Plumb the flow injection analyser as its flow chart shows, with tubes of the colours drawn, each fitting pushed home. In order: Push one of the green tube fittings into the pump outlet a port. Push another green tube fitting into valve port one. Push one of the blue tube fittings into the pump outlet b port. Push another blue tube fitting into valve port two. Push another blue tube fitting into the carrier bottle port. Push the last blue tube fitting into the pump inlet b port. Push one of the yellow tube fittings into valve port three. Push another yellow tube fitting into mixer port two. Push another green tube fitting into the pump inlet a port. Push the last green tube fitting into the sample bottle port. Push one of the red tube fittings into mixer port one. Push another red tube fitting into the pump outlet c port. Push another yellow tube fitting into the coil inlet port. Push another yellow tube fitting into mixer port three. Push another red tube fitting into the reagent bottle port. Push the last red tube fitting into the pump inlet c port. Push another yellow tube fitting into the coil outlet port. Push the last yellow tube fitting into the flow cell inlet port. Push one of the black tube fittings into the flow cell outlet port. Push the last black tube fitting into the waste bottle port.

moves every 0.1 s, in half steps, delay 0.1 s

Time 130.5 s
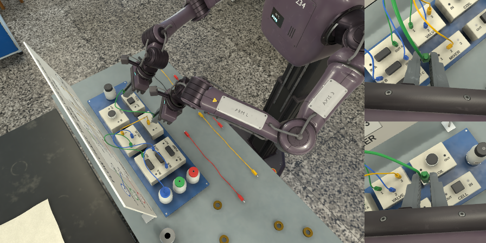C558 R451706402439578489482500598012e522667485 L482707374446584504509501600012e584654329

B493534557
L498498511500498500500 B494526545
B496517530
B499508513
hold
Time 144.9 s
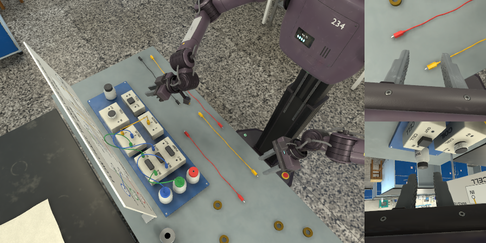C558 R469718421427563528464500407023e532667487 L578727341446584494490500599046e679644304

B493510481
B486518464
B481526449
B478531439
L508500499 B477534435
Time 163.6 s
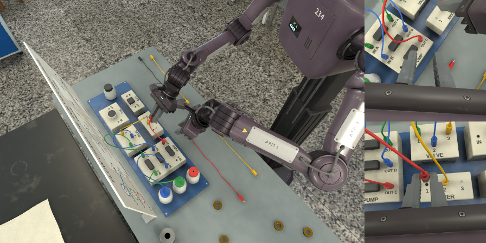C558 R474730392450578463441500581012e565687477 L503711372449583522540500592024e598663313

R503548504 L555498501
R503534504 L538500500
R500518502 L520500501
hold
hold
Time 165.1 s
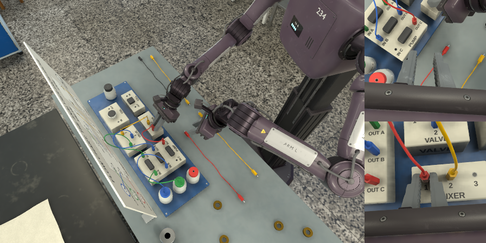C558 R474745392448576462441500581012e566687476 L514711371449583522540500592024e607662309

R503502504
R502500502
hold
hold
hold
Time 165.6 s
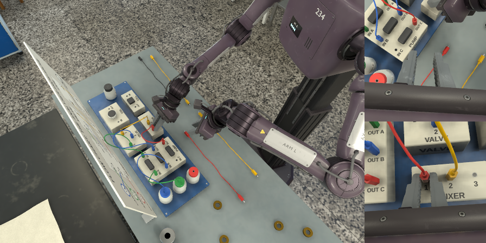C558 R474745392449578463441500581012e565687476 L514711371450583522540500592024e607662309

R502500502500500498510 L518506499500498500522
R502500502500500498508 L536514496500496500500
L552520494500494500500
L562524492500494500500
R502496502 L569528491500492500500
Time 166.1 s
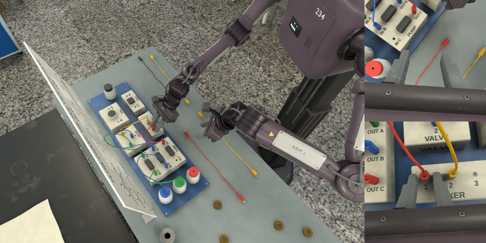C558 R474746392450578463441501581022e565687476 L520713370449583521538500593045e613662306

R503492504 L573530490500492500500
R514470512 L570528493500492500500
R526444522 L564526494498492500500
R532416525 L558522495498494500500
R528394526500500500503 L550520494500494500500
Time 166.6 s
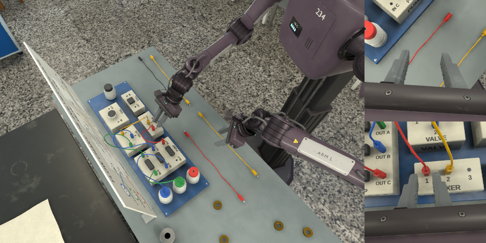C558 R477739394450578463441501581020e568688479 L539721367448584517531500595046e630657301

R516380524 L542518495500494500500
R502386528504498501500 L536514496
R494430562526482508500 L526510496500498500500
R488476601549464514500 L520508499500498500500
R486508626555458517500 L513504504
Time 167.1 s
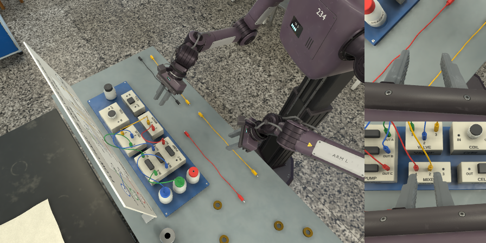C558 R480712406450580468434488574023e572690480 L550726365447584514526500596046e639651299

R485524634555458515500e478476576
R487534632559458505500e469474560
R486536626564456498500
R485540624568456493500
R486542628568458493500
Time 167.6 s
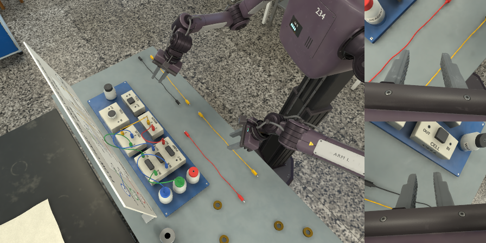C558 R476720442452588496414454523023e566684496 L551726366447584514526500597046e640651299

R488542629566458493500 L502500500
R488542629566458493500
R488542629564458494500
R488540628562460494500
R488538617558462495500
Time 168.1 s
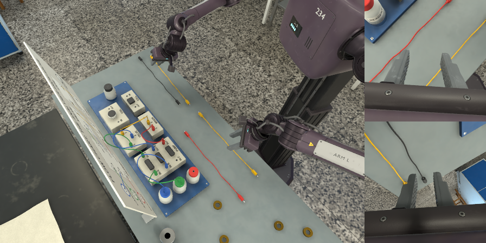C558 R472732477452582532415466460023e558668515 L551727366447584514526500597046e640650298

R491534605554464495500
R494528588544470497500
R495524572536476496500
R499518555528482498500
R500512538520486499500
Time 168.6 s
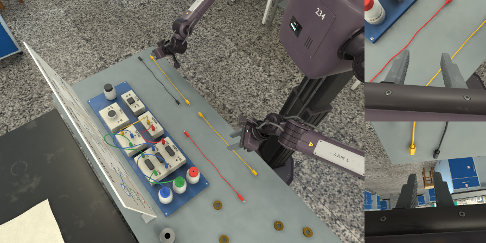C558 R470741502444566550431495428023e554653525 L551727366447584514526500597046e640650299

R501504520510492500500
R501500504
R502500498500500500500
R502498498
hold
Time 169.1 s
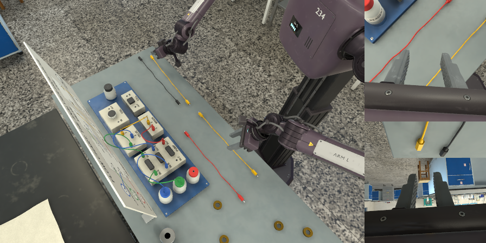C558 R469742506441563551434500425023e553651526 L551727366447584514526500597046e640650299

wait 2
R504498497 L502500500
hold
R504500497
hold
R502498500
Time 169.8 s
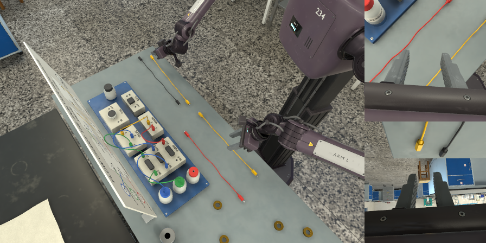C558 R469742506441563551434500425023e553651525 L551727366447584514526500597046e640651299

L504500499
R499506504500506500500
R494520511500514500500
R488534516500522500500
R485540519500528500500
R487542518500528500500
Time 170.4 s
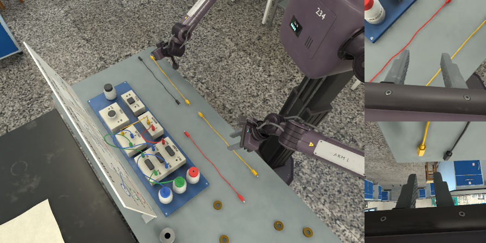C558 R468747508447563557427499432023e551656521 L551727366447584514526500597046e640650299

R491538518500524500500
R494532513500516500500
R498526511500508500500
R499520506
R499514504
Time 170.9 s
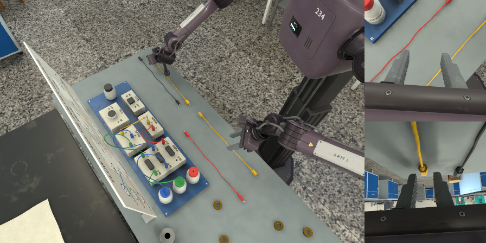C558 R464757512459563566415500447023e548665508 L551727365447584514526500597046e640650299

R500508502
hold
hold
hold
R502498500500500500477
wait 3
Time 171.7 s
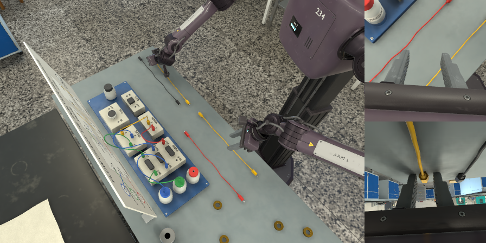C558 R464760513459563566415500447023e548666506 L551727365447584514526500597046e640650299

hold
R502500502
hold
hold
R511474490
R517446479
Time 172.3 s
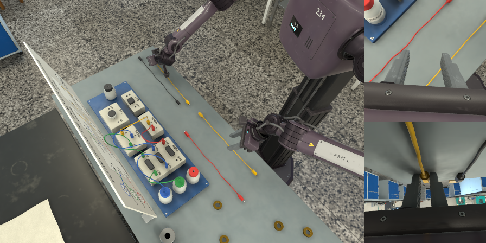C558 R464760513459563566415500447012e548666506 L551727365447584514526500597046e640650299

R522424472496500501500
R525412466488498500500
R521408466470494503500
R516410471452492506500
R512410474442492507500
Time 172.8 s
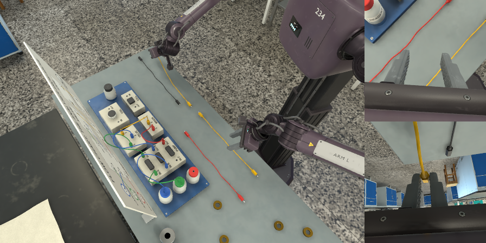C558 R469740504456570556417493445012e555661520 L551727365447584514526500597046e640650299

R512410472440492506500
R513412469440490506500e534434557
R515414467440490506500
R518420463440490506500
R525428451442490505500 L501500504
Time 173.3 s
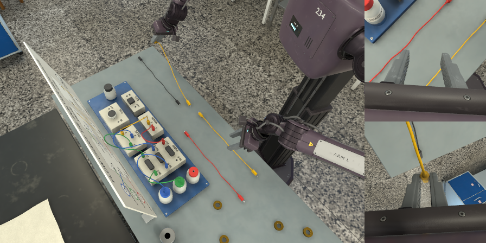C558 R472717497448585509423458452012e568645538 L551727366447584514526500597046e640650299

R535432428446490507500 L490504526500502500500
R546438406452490506500 L476510554500506500500e460558527
R553454390458490503500 L462514581500508500500e442578544
R559466385460492502500 L453518599500510500500e433588559
R559470385462494504500 L451520609500512500500e426582571
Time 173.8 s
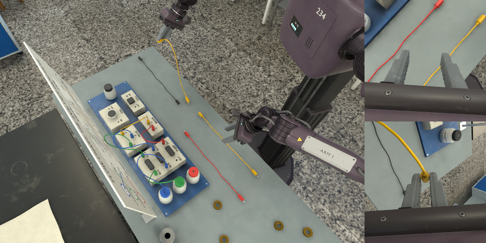C558 R482700476445576466429436470012e571614544 L546729377448584516530500595046e632662304

R561472387462492504500 L451520613500512500500e423572577
R559472389462492504500 L452518615500512500500e424560583
R558470393464494504500 L451518613500512500500e425546585
R549456411470496505500 L454516605500510500500e430532580
R536442433478496503500 L460514592502510500500e437522573
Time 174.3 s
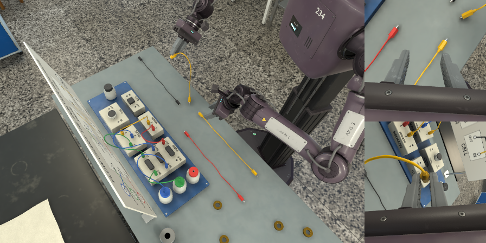C558 R497693445446558439433427491012e572619545 L531735408450584522540500591046e612680326

R522434462488496502500 L466512576502508500500
R510436486496498501500 L474510563500506500500
R506446497 L479508548500506502500
R504460499 L487506534
R502478500 L494500515
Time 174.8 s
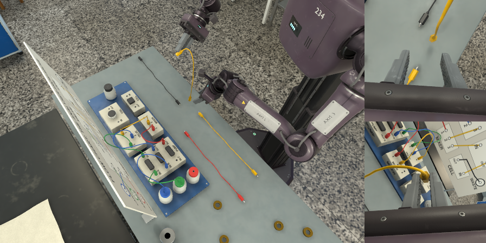C558 R501677436446550432434425497012e572611544 L522739429452584525547500588046e599684342

hold
hold
hold
hold
hold
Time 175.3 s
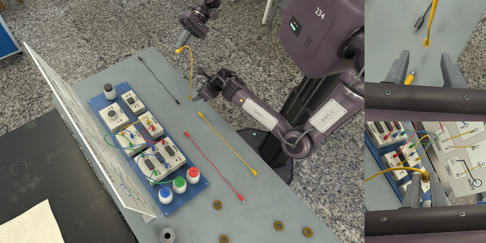C558 R501675436446550432434425497012e572608544 L521739431452584526547500588046e598684344

hold
hold
hold
L492516503
L483532509
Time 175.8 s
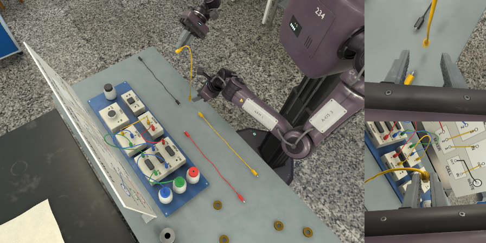C558 R501675436446550432434425497012e572608544 L521739431452584526547500588046e598684344

L480534511
L482532511500500500460
L485526508500502500460
L489518506500500500460
L496508503500500500460
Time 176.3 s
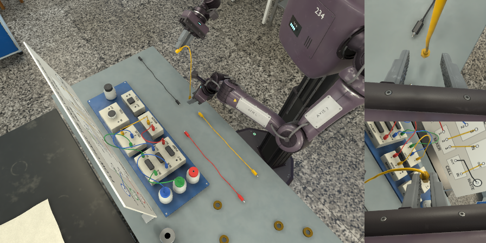C558 R501675436446550432434425497012e572608544 L516747434453584526548500588046e594683349

hold
hold
hold
hold
hold
R492510485495514493500 L497474484
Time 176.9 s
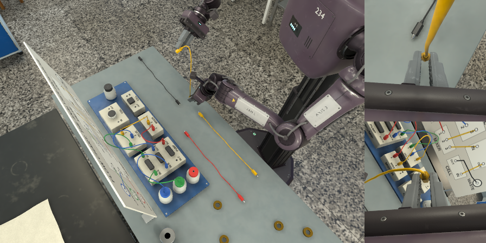C558 R501675436446550432434425497012e572608544 L515749434453584526548500588011e593683350

R477524473489528483500e498666502 L495448466
R469532469487534480500e495686479 L491432457
R467534459484538478500e483664454 L490424453e506494475
R464540451484544474500 L489418443e507494479
R457546444481550471500 L485412430e508498485
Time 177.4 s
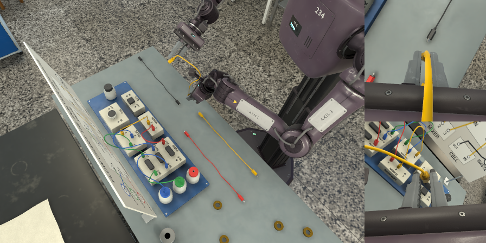C558 R493683428437553443426438526012e570643540 L512733425452584526548500588011e595683344

R452550441478554467500 L480416414500494500500e506500487
R450550441477556467500e472608377 L478430400500482500500e506498487
R450550443478556467500 L476446390500472500500e506496485
R455550446478554467500 L473462385500468500500
R458546450479550471500 L473474385500468500500
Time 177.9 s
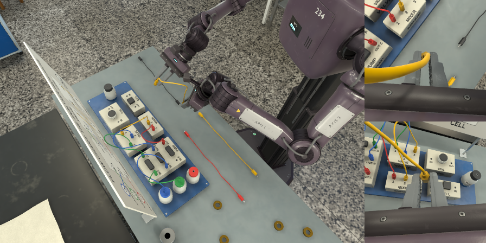C558 R479697413432564466437471572012e562675510 L506714399449584519534500594011e598682339

R462542455482546475500 L477480394500472500500
R466534463484540478500 L481484408500476500500
R471528470487532482500 L484486424500478500500
R478522479490526485500 L487488441498482502500
R485516484492520489500 L491490457498488502500
